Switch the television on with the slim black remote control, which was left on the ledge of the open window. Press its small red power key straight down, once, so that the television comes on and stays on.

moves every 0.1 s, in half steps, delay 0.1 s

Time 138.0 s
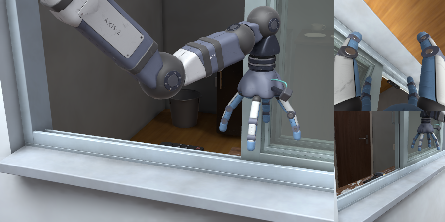C521 R546617523500600500407500537150t500414647i586500647m500586647r414500647e491572490

hold
Rt500508503i496500502m500496502r504500502
Rt500537510i481501507m500481507r519501507
Rt500569507i458503510m500458510r542502510
Rt500592489i446504508m499446508r554503508
Rt500580476i450503502m499450502r550502502
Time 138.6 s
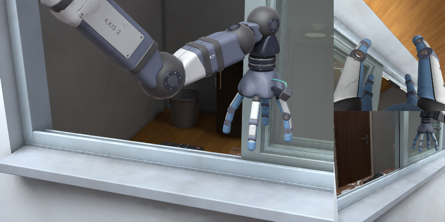C521 R546617523500600500407500537084t500462657i562502655m500562655r438501655e491572490

Rt500548478i468502499m499468499r532501499
Rt500519488i490501499m500490499r510500499
Rt500503498i497500499m500496499r503500499
Rt500500499i495499492m500490491r505499492
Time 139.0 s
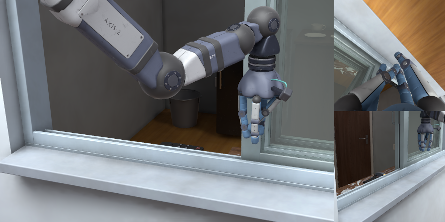C521 R546617523500600500407500537000t500521637i525504656m499529657r475503656e491572490

Rt500488506i493497475m501489473r507498475
Rt500483508i499496458m501492457r501498458
Ri505497463m501498458r494498462
Rt500486507i509498476m501496471
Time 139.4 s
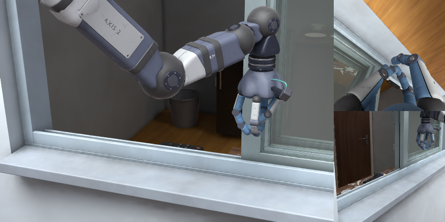C521 R546617523500600500407500537000t500513640i515501625m500524632r485501625e491572490

Rt500492503m500503487r496499490
Rt500494502m500503497r497500497
Rt500496502i502500498m500501497
R486506501i501500499
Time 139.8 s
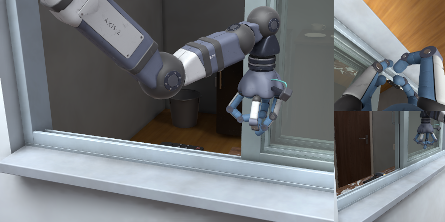C521 R546617523500600500407500537007t500500646i523500609m500523609r478500609e491572490

R466516504
R442528512501500499500
R424534523
R417530540501500499500
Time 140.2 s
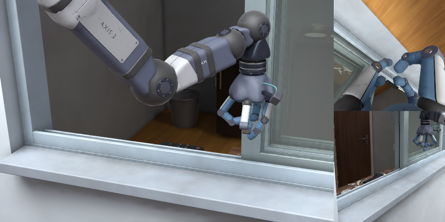C521 R535622525501600501407501537007t500500646i523500608m500523609r477500609e482579488

R424520561503500497500
R441512579
R454506588503500500500
R467504595
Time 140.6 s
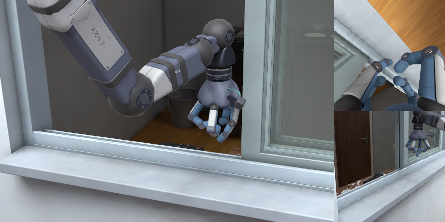C521 R522625539503600502407502537007t500500646i523500608m500523609r477500609e475580494

R473506597
R477502599
R477502599
R475502592
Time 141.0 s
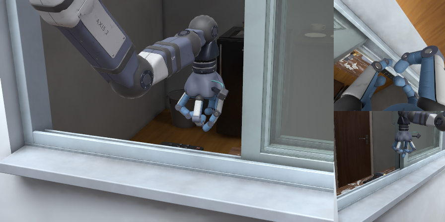C521 R516626560502600502407501537007t500500646i523500608m500523609r477500609e476572507

R473502579
R475502559
R482500540
R487500523501500501500
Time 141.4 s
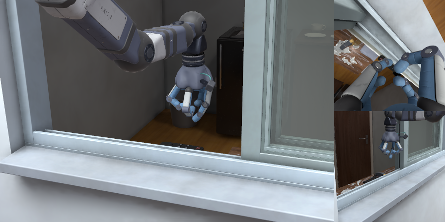C521 R511626575502600502407501537007t500500646i523500608m500523609r477500609e476563517

R493500513
hold
hold
hold
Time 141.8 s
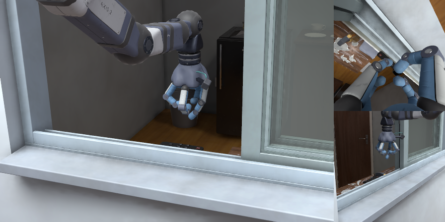C521 R509626578502600503407501537007t500500646i523500608m500523609r477500609e475562518

B502500500
B511500500
R500500500 B525500500
B537500500
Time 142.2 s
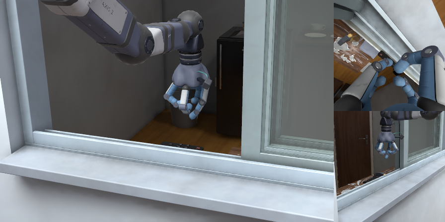C521 R511627582502600503407501537007t500500646i523500608m500523609r477500609e477563523

B538500500
B529500500
R500502497500500500500
hold
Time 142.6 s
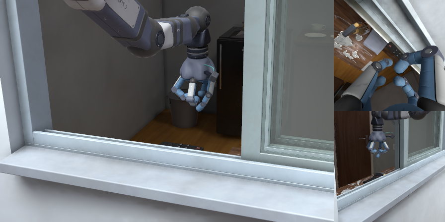C521 R516626594502600503407501537007t500500646i523500608m500523609r477500609e482562534

hold
hold
hold
hold
hold
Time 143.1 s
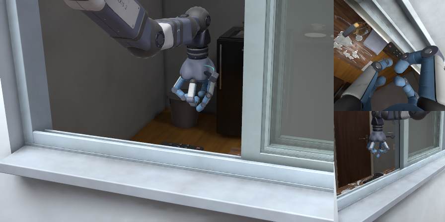C521 R516627593502600503407501537007t500500646i523500608m500523609r477500609e481563533

R500506500
R500518500e500518500
R500534500e500536500
R500548500e500544500
R500550500e500542500
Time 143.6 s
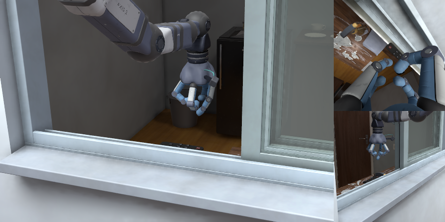C521 R515632593502600503407501537007t500500646i523500608m500523609r477500609e481569533

R500544500e500540500
R500540500e500540500
R500536500e500540500
R500528500e500540500
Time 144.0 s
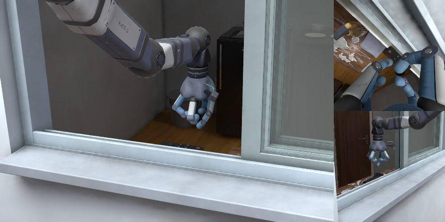C521 R516643593502600503407501537007t500500646i523500608m500523609r477500609e481577533

R500514500e500526500
hold
hold
hold
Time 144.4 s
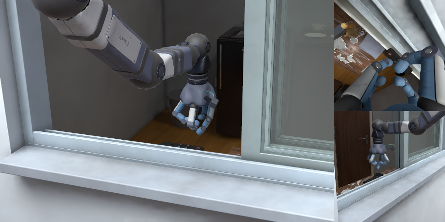C521 R516645593502600503407501537007t500500646i523500608m500523609r477500609e481581533

hold
R500514503
R499528507
R499534510
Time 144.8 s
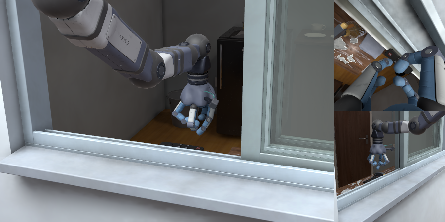C521 R515648594502600503407500537007t500500646i523500608m500523609r477500609e481580534

R499536507
R499532501
R499524499
R500518497
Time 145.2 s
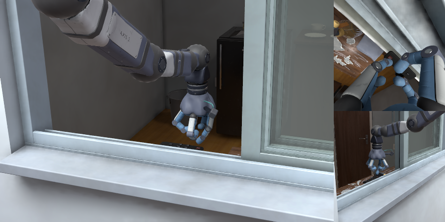C521 R515654595502600503407500537007t500500646i523500608m500523609r477500609e482577536

R498516496
R498514496
R500508497
R498506496t500499501
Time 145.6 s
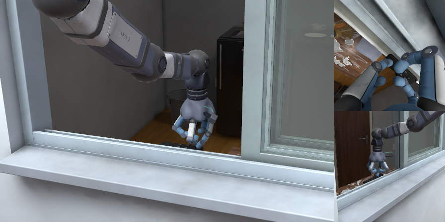C521 R515657594502600503407501537006t500501646i523500608m500523609r477500609e482578536

hold
R495494493t500497502
R495480490500500500500
R494456489507506495500t500498501
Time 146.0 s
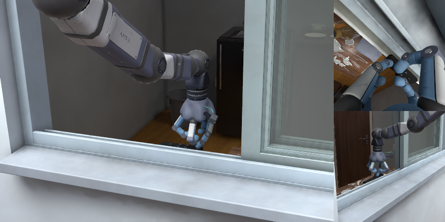C521 R515655593502600503407501537007t500500647i523500608m500523609r477500609e481581534

R497434489514512494500t500501500
R492426479518514492500t500501500
R489420476521516489500
R489436474519514491500
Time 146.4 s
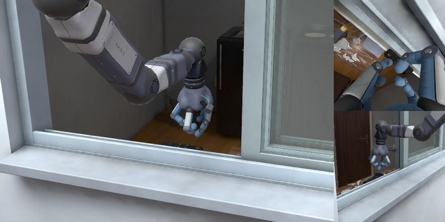C521 R514641590508599514410501545007t500500647i523500608m500523609r477500609e475593523

R492458479515512495500
R497480489
R498494496501502499500
hold
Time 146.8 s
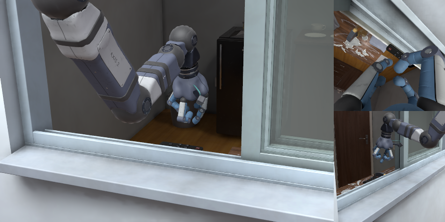C521 R512633587513597522414500551007t500500647i523500608m500523609r477500609e473596519

R500500500500500500500
hold
hold
hold
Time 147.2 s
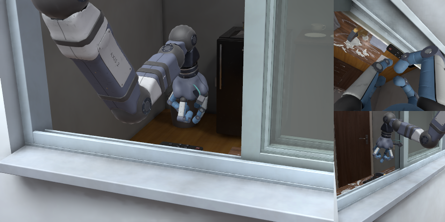C521 R512633587513597522414500551007t500500647i523500608m500523609r477500609e473596519

hold
hold
hold
hold
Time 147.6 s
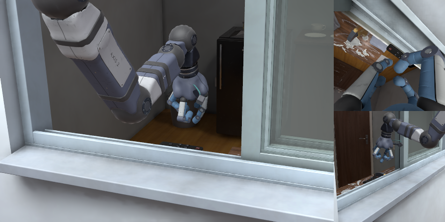C521 R512633587513597522414500551007t500500647i523500608m500523609r477500609e473596519

hold
hold
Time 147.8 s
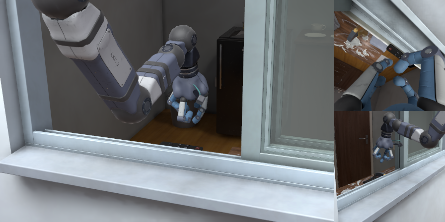C521 R512633587513597522414500551007t500500647i523500608m500523609r477500609e473596519

hold
hold
hold
hold
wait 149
done
